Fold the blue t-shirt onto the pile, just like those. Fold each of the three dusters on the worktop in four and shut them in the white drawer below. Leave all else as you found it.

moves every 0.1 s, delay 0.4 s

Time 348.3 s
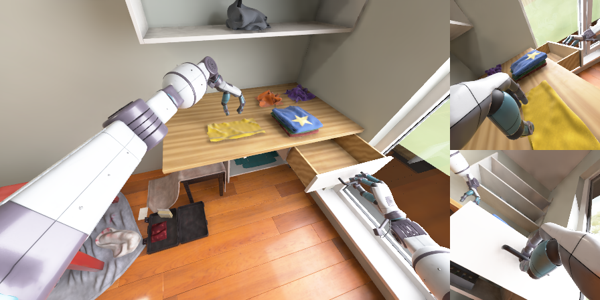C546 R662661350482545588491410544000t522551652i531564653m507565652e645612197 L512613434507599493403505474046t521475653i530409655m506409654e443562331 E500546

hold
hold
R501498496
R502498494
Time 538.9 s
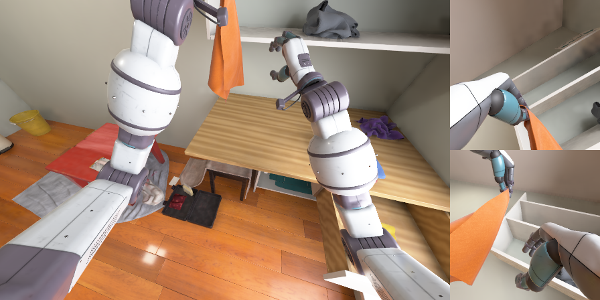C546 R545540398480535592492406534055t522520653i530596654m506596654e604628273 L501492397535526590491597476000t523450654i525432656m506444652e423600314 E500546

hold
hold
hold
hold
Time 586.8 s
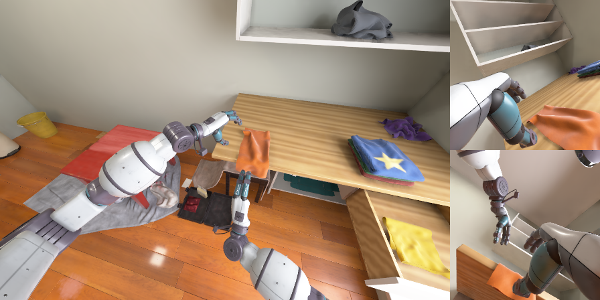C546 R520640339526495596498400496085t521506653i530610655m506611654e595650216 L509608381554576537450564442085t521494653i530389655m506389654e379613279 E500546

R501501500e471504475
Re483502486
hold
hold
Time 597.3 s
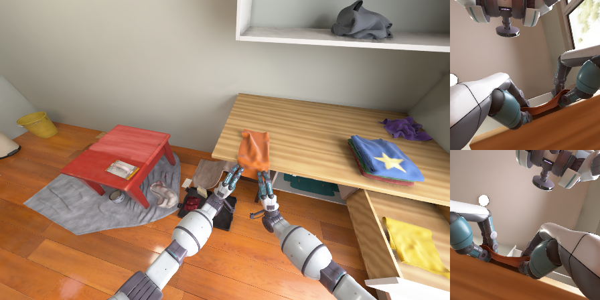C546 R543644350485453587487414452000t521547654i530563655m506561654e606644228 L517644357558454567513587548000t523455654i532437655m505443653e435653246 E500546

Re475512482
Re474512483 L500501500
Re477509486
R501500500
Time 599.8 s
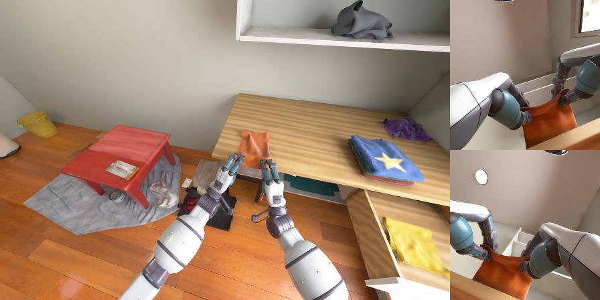C546 R542622349487483598494402482000t521547654i530563655m506561654e596649198 L517622356560482578505598518000t523455654i532438655m505443653e421654229 E500546

R502472521489499503500 L501474518489498502500
R502472522489498503500 L501472519489498502500
R502471522489498503500 L501471519489498502500
R502471522489498503500 L501471518489498502500
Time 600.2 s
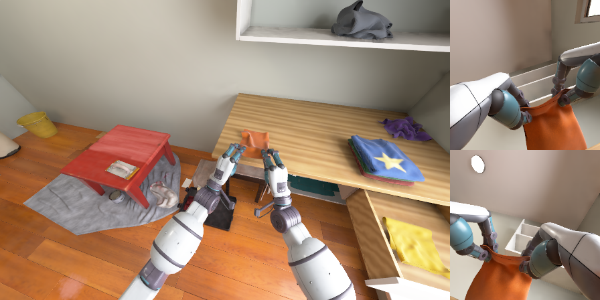C546 R542612355485497599498400497000t521547654i530563655m506561654e594649197 L518612361558496581501600504000t523455654i532438655m505443653e422655228 E500546

R501471520489498502500 L500472517489497502500
R500470518490498502500 L499471516490497502500
R500471517490497501500 L499470514490496501500
R499471517491496501500 L499470513491496501500
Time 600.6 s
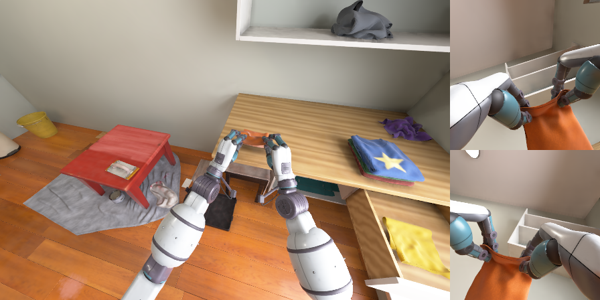C546 R543601364482512598502401513000t521547654i530563655m506561654e582654203 L518602369556511582498599488000t523455654i532438655m505443653e428655231 E500546

R499471516491496501500e476498543 L499472512491496501500
R499471516491496501500e496496543 L499471512491495501500e540495517
R498471516491496501500e513493544 L498472512491495500500e534493521
R498471515492496500500e520491544 L498471511492495500500e524491526
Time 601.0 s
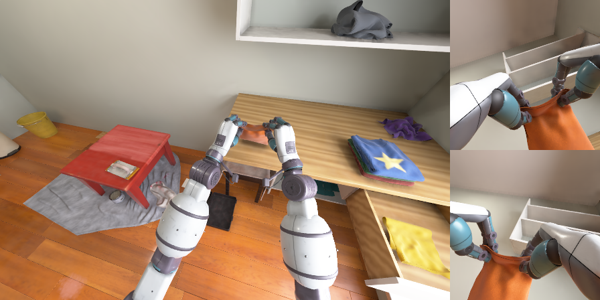C546 R543590371478526594503404527000t521547654i530563655m506561654e558658215 L518590375552525582496596473000t522455654i532438655m505443653e440656237 E500546

R497473514492497500500e523490543 L496472511492496501500e515490530
R496473514492497500500e525487542 L496472510492496501500e510489533
R496474514493496501500e529484542 L496473510492496500500e504487535
R496475513493496501500e532482540 L497474509492496500500e498486536
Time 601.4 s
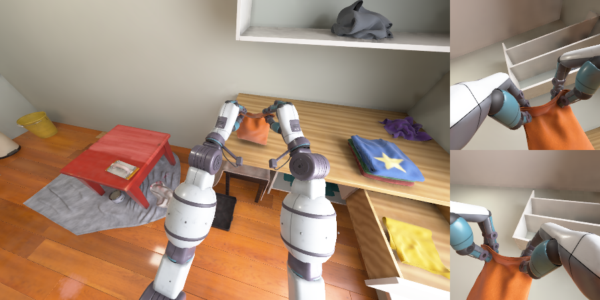C546 R542578378472537588503408540000t521547653i530563655m506561654e555656233 L517579380547535581497592461000t522455654i532438655m505443653e455654244 E500546

R497476513493496500500e534480538 L497474509493496501500e494484538
R496476512494497500500e533477536 L496475508493496501500e490483538
R496478511494497500500e524478534 L496477508494497501500e487481537
R495479510494497501500 L496478507494497500500e484481536
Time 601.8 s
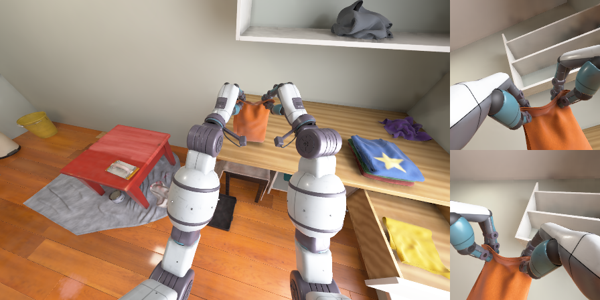C546 R541567383467547582501413550000t521547653i530563655m506561654e566651251 L516568385542545579499587451000t522455654i532438655m505443653e459649257 E500546

R496480510494497501500 L495479507494497500500e482479535
R496482509495497500500 L496481506495498500500e480478534
R497484508496497500500 L497483505496498501500e480479530
R498490504 L498490503497499501500e487486519
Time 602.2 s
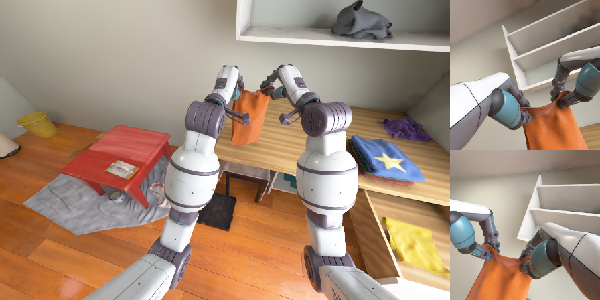C546 R539559388464554576499418558000t521547653i530563655m506561654e578642266 L514559388538553576501582443000t522455654i532438655m505443653e455642272 E500546

R500496501499500500500 Le495493508
hold
hold
hold
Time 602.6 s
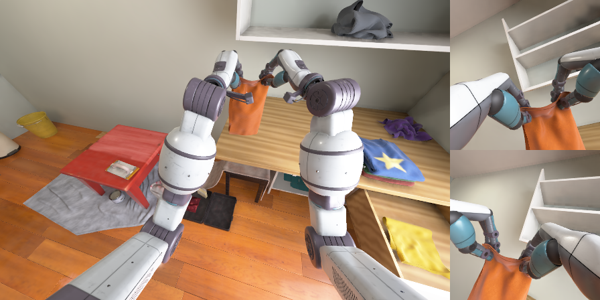C546 R537551392460559570497423564000t521547653i530563655m506561654e580635277 L512551391535558573503578437000t522455654i532438655m505443653e448634286 E500546

hold
B495499494
B484499480
B469498461
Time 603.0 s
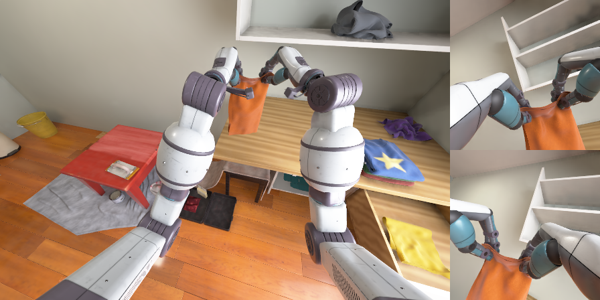C546 R537550392460560570497423564000t521547653i530563655m506561654e580634278 L512550391535559573503577436000t522455654i532438655m505443653e446632288 E500546

B456498446
R502495493 B449497439
B449497440
B457498449
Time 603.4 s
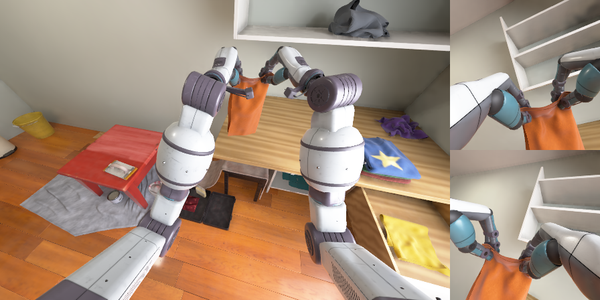C547 R537551392460560569497424565000t521547653i530563655m506561654e581634277 L512551391535560572503576435000t522455654i532438655m505443653e447632286 E500546

B471499465
B488499483
B500497490
B504491483
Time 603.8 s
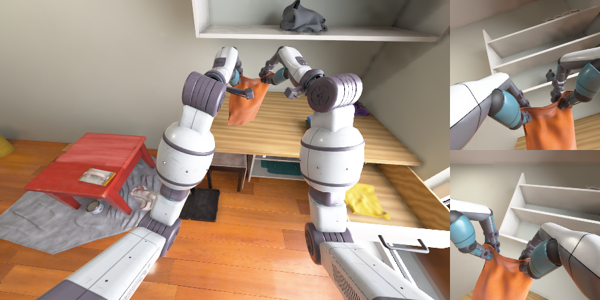C546 R537550392460559570497423564000t521547653i530564655m506561654e580635279 L512550391535559573502577436000t522455654i532438655m505443653e446633289 E500546

B503484468
L505498498500500500500 B502477454
L506497496 B502471443
B502467435
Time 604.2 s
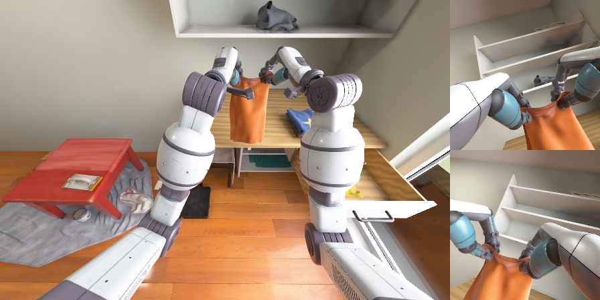C546 R537550392460559570497423564000t521547653i530564655m506561654e581635279 L512550391534559573503577436000t522455654i532438655m505443653e447633289 E500546

B502465430
B502464428
B502464428
B502466431
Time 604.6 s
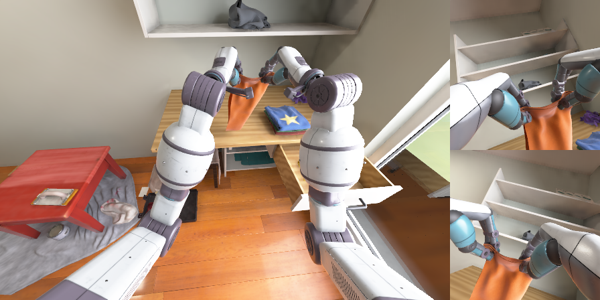C546 R537550392460560570497423564000t521547653i530564655m506561654e580634279 L512550391535559573503577436000t522455654i532438655m505443653e447633288 E500546

B502469437
B502473446
B502478457
B501485469
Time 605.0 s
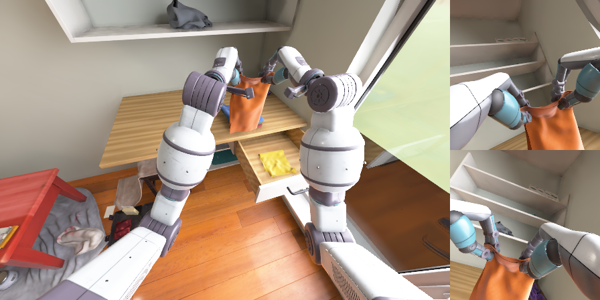C546 R537550392460560569497423564000t521547653i530564655m506561654e580634278 L512550391535559573503577436000t522455654i532438655m505443653e447632288 E500546

B501492483
hold
hold
hold
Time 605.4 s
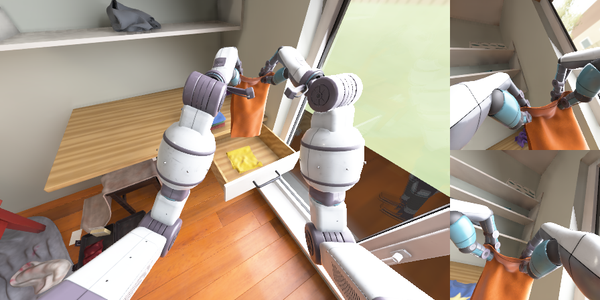C546 R537550392460560569497423564000t521547653i530564655m506561654e580634278 L512550391534560573503577436000t522455654i532438655m506443653e446632288 E500546

hold
hold
hold
hold
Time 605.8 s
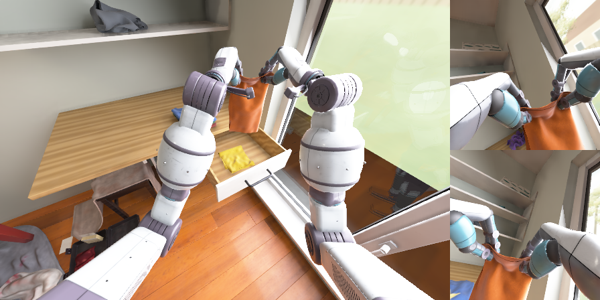C546 R537550392460560569497423564000t521547653i530564655m506561654e580634278 L512550391534559573503577436000t522455654i532438655m505443653e447632288 E500546

hold
hold
hold
hold
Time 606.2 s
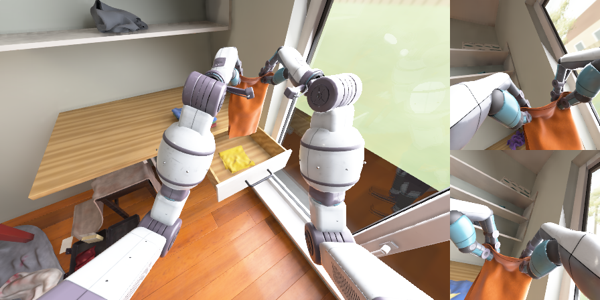C546 R537550392460560570497423564000t521547653i530564655m506561654e580634278 L512550391535559573503577436000t522455654i532438655m505443653e447632288 E500546

hold
hold
hold
hold
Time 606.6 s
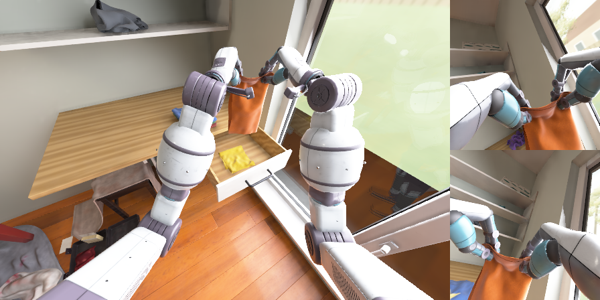C546 R537550392460560570497423564000t521547653i530564655m506561654e580634278 L512550391535559573503577436000t522455654i532438655m505443653e447632288 E500546

hold
hold
hold
hold
